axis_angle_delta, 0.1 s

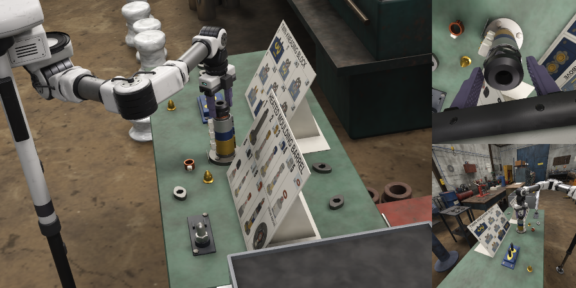R 680 -100 175, 1 0 -100, 88 47 1, 64. Base. Camera 128 -1751 1166, 25 80 -54, 93 -36 -10

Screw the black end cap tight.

position: 0.0 0.0 0.0; rotation: 0.00 -0.11 -0.99 0.1; gripper: 2.7
